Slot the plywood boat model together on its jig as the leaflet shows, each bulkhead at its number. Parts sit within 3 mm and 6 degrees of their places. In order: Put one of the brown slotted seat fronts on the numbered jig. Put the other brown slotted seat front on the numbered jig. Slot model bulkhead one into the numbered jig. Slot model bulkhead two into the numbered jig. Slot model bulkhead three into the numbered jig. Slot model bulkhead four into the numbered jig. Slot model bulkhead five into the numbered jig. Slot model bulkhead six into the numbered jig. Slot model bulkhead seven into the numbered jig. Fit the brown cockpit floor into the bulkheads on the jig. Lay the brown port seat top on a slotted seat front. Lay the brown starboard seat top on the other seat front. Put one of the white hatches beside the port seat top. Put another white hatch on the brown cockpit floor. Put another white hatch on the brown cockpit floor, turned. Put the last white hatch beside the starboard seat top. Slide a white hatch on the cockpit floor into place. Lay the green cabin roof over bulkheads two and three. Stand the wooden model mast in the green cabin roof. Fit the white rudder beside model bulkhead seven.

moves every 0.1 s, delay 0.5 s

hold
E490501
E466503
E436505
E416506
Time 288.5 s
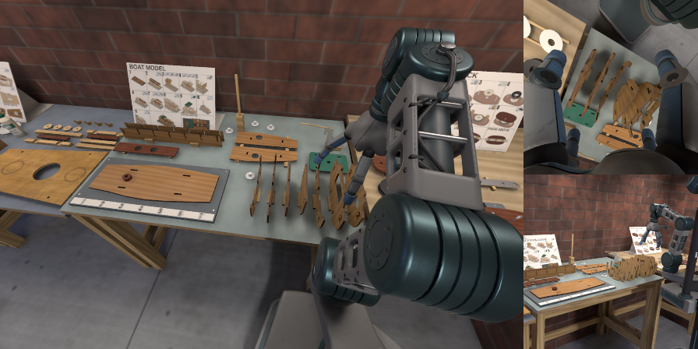C549 R560595336500600500409500541160t500407658i593500658m500593658r407500658e542548268 E525550

E417506
E440504
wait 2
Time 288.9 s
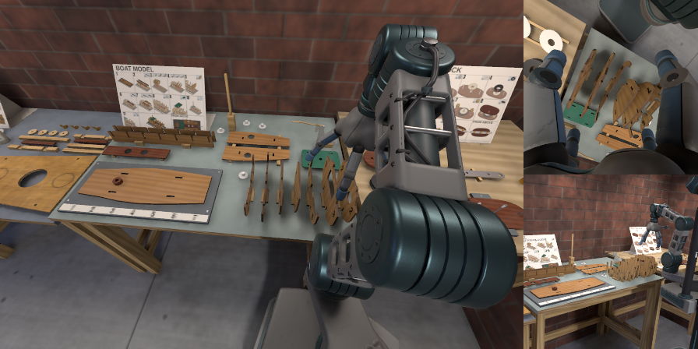C550 R547595342500600500405500530160t500407658i593500658m500593658r407500658e537548273 E518550

hold
hold
hold
hold
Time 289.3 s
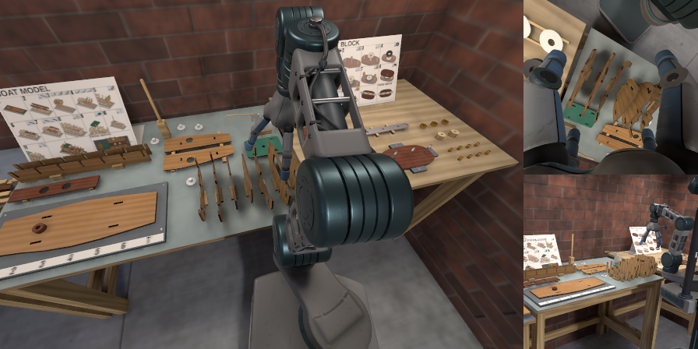C551 R513594351500600500400500501160t500407658i593500658m500593658r407500658e523547282 E501551

hold
R500497500e500497500
R500489500e500489500
R500481500e500481500
R500477500e500478500
R500477500e500478500
R500482500e500480499
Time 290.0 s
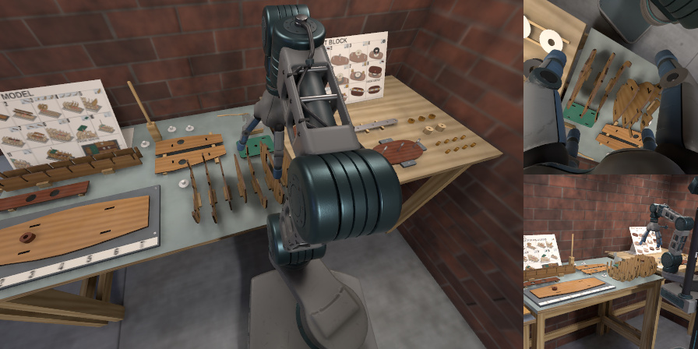C551 R511594351500600500400500500160t500407658i593500658m500593658r407500658e523547282 E500552

R500490500e500488499
hold
R500500500
hold
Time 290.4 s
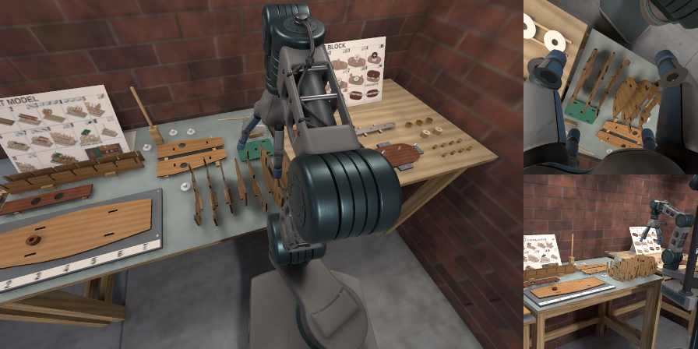C551 R511594351500600500400500500160t500407658i593500658m500593658r407500658e523546282 E500552

hold
B499500502
B494500508
B485500519
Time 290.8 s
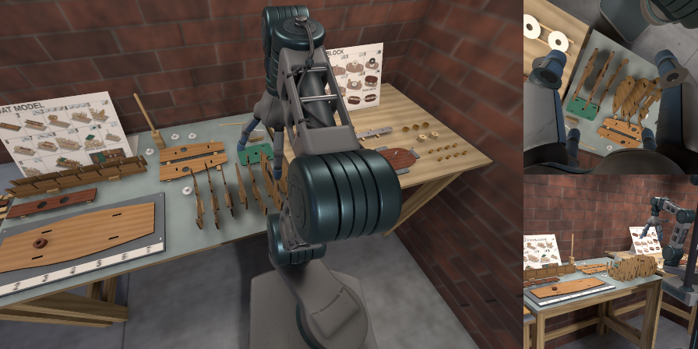C551 R511594351500600500400500500160t500407658i593500658m500593658r407500658e523548282 E500552

B476499532
B468499543
B461498551
R500500499 B455498559
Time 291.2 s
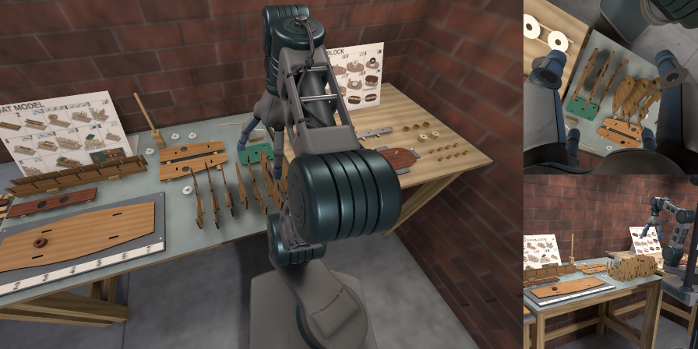C551 R511594351500600500400500500160t500407658i593500658m500593658r407500658e523547281 E500552

B450497566
B446496571
R500499499 B443496574
B441496575
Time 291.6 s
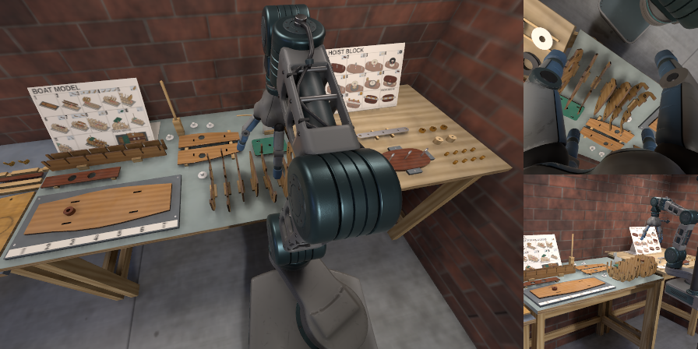C551 R511594351500600500400500500160t500407658i593500658m500593658r407500658e523547282 E500552

B440496576
B442496575
B445496571
B448496567
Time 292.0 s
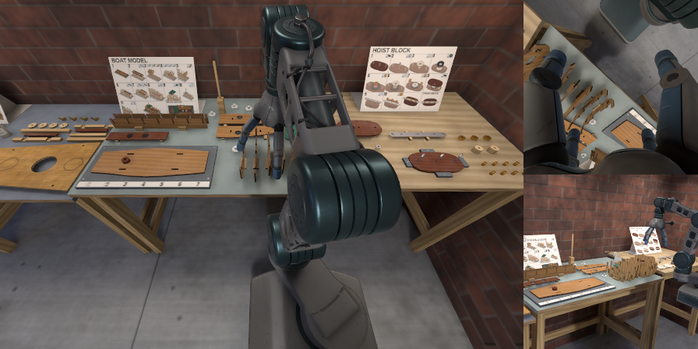C551 R511594351500600500400500499160t500407658i593500658m500593658r407500658e523547282 E500552

B453497560
B459498551
B466498542
B474499533
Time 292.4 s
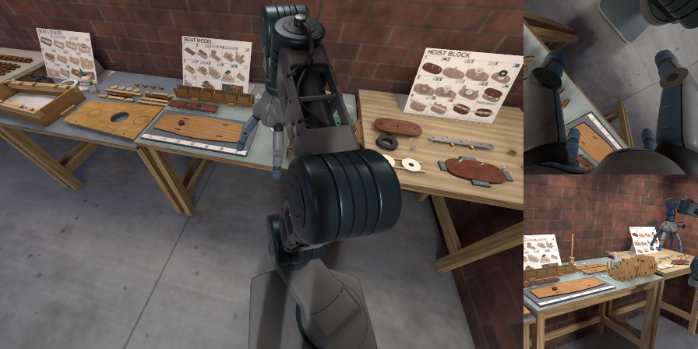C551 R511594351500600500400500500160t500407658i593500658m500593658r407500658e523547282 E500552

R501500501 B483499522
B491499511
R502501502 B500499506
B509499508
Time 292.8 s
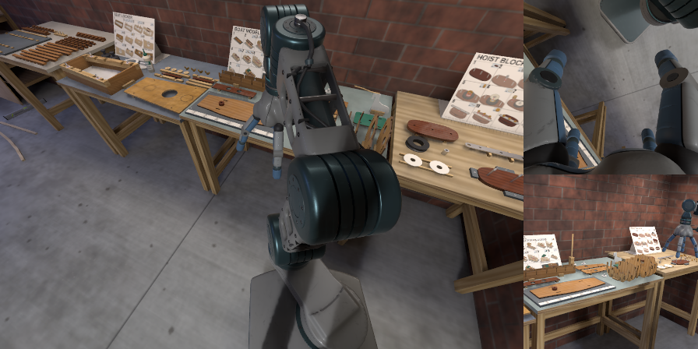C551 R511594351500600500400500500160t500407658i593500658m500593658r407500658e523547282 E500552

B519500518
B527500529
R498500501 B535501537
B543501544
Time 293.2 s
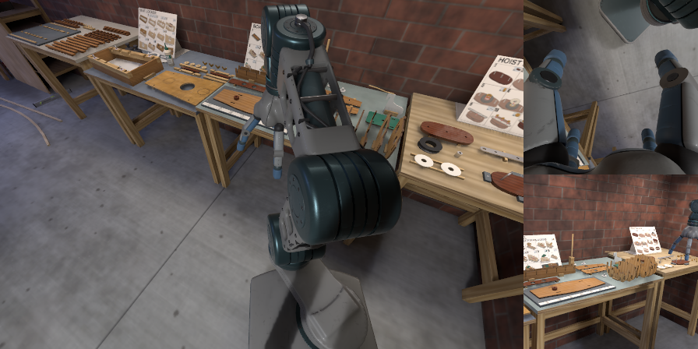C551 R511594351500600500400500500160t500407658i593500658m500593658r407500658e523547282 E500552

B550502550
B556503555
B561503559
B565504561
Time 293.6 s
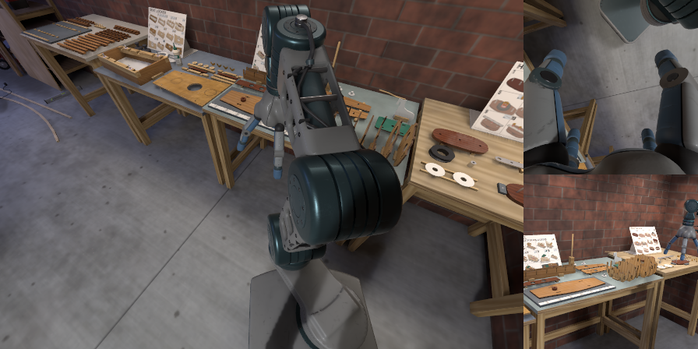C551 R511594351500600500400500500160t500407658i593500658m500593658r407500658e523547282 E500552

B567504564
B569505564
B569505564
B568505563
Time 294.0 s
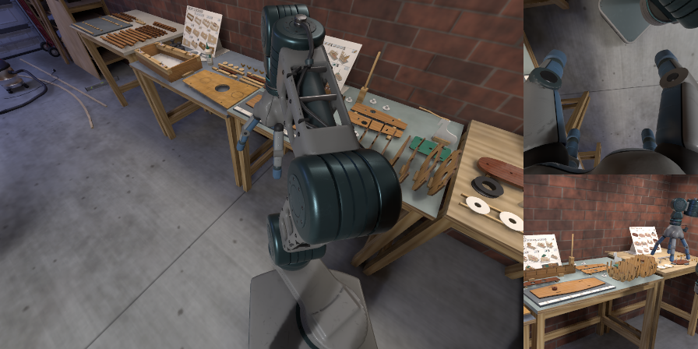C551 R511594351500600500400500500160t500407658i593500658m500593658r407500658e523547282 E500552

B566504559
B563504555
B558504552
B553503547
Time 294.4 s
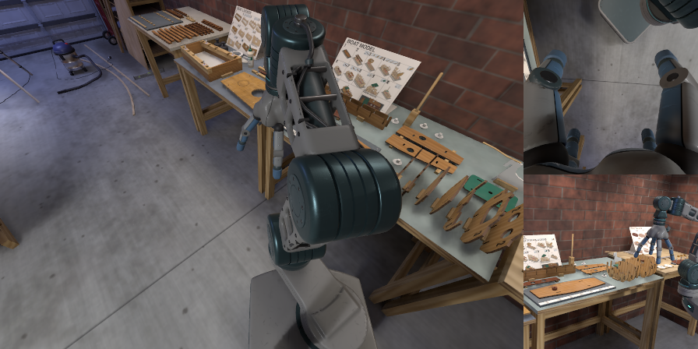C551 R511594351500600500400500500160t500407658i593500658m500593658r407500658e523547282 E500552

B546503539
B539502533
B531502526
B523501518
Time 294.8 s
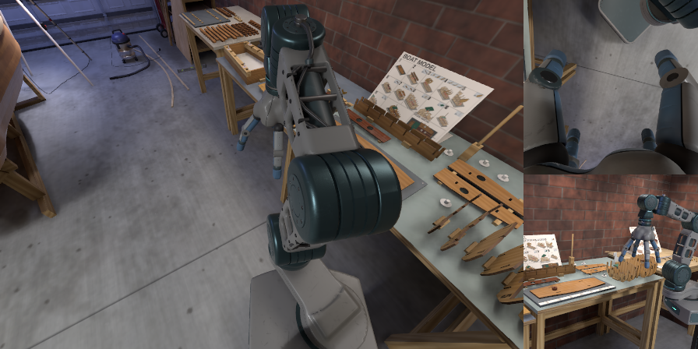C551 R511594351500600500400500500160t500407658i593500658m500593658r407500658e523547282 E500552

R501500499 B514501510
hold
B502501497
B504501489
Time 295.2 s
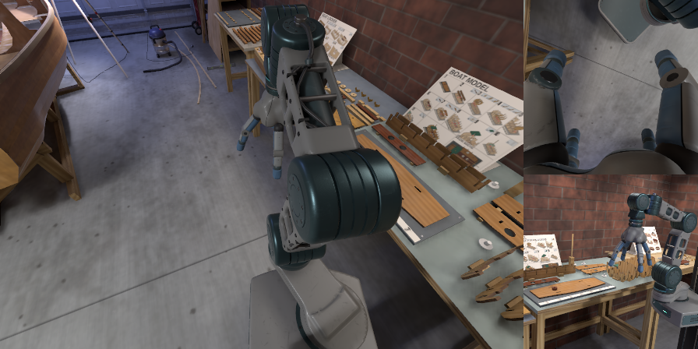C551 R511594351500600500400500500160t500407658i593500658m500593658r407500658e523547282 E500552

B507501480
R501500502 B509501470
B512501462
R501500500 B515500454
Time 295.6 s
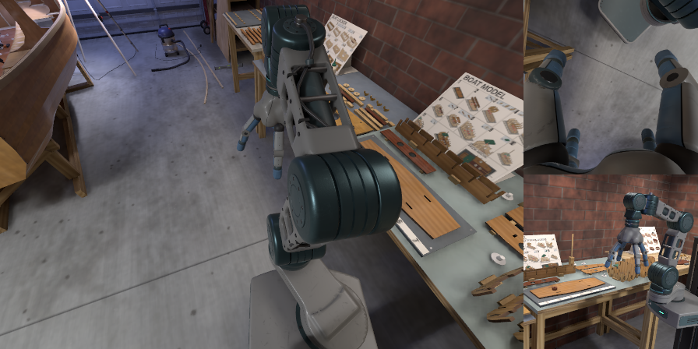C551 R511594351500600500400500500160t500407658i593500658m500593658r407500658e523547282 E500552

R501501501 B518500445
B521500438
B523499431
B524499424
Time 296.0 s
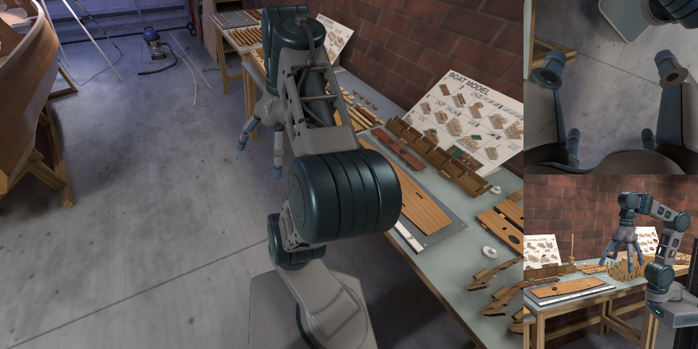C551 R511594351500600500400500500160t500407658i593500658m500593658r407500658e523547282 E500552

B525498419
R501500500 B527498416
B528498413
R501500501 B529498412
